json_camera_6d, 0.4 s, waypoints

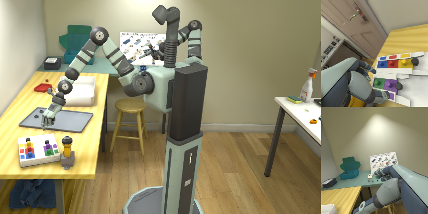R -119 -355 2222, -88 20 43, 26 -56 79, 81, tips 13 -10 103, 18 89 104, 3 90 105, -11 90 102. L -538 89 1582, -20 85 48, 36 -39 84, 33, tips 13 -8 104, 13 -71 105, 6 -36 62, -9 -34 55. Base. Camera 911, 7 -91 -41
{"right": {"position": [-0.119, -0.355, 2.222], "rotation": [-0.398, -0.804, -0.441, 0.259, -0.560, 0.787], "gripper": 0.081, "thumb": [0.013, -0.010, 0.103], "index": [0.018, 0.089, 0.104], "middle": [0.003, 0.090, 0.105], "ring": [-0.011, 0.090, 0.102]}, "left": {"position": [-0.538, 0.089, 1.582], "rotation": [-0.910, -0.346, 0.230, 0.363, -0.394, 0.844], "gripper": 0.033, "thumb": [0.013, -0.008, 0.104], "index": [0.013, -0.071, 0.105], "middle": [0.006, -0.036, 0.062], "ring": [-0.009, -0.034, 0.055]}, "base": [0.000, 0.000, 0.000]}

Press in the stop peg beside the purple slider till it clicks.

{"right": {"position": [-0.120, -0.355, 2.222], "rotation": [-0.397, -0.805, -0.442, 0.258, -0.560, 0.787], "gripper": 0.081, "thumb": [0.013, -0.010, 0.103], "index": [0.018, 0.089, 0.104], "middle": [0.003, 0.090, 0.105], "ring": [-0.011, 0.090, 0.102]}, "left": {"position": [-0.501, 0.062, 1.585], "rotation": [-0.913, -0.336, 0.233, 0.359, -0.388, 0.849], "gripper": 0.033, "thumb": [0.013, -0.008, 0.104], "index": [0.013, -0.070, 0.105], "middle": [0.006, -0.036, 0.062], "ring": [-0.008, -0.034, 0.055]}, "base": [0.000, 0.000, 0.000]}
